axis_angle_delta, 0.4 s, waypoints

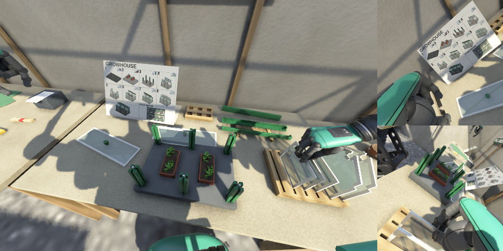R 333 -425 123, 3 11 -99, 23 97 12, 0, tips 16 39 124, 25 52 126, 7 53 125, -10 40 58, -21 39 53. L 520 440 318, 0 0 -100, -94 34 0, 19, tips 15 -23 124, 15 -70 125, 7 -44 74, -10 -40 66, -21 -39 59. Base. Head -6 37. Camera 144 -9 492, 71 -8 -70, -10 -100 1

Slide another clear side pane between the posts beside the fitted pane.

right position: 1.7 2.6 5.5; rotation: -0.06 -0.03 -1.00 7.4; thumb: 0.2 1.9 -0.8; index: -0.4 -1.2 -0.5; middle: -0.1 -0.8 -0.4; ring: 0.0 0.0 -0.1; little: 0.0 0.2 -0.2
left position: 0.0 0.0 0.0; gripper: 1.9; thumb: 0.0 0.0 -0.1; index: 0.0 0.0 0.0; middle: 0.0 0.0 0.0; ring: 0.0 0.0 0.0; little: 0.1 0.1 0.0
base: 0.0 0.0 0.0
head: 0.1 0.0
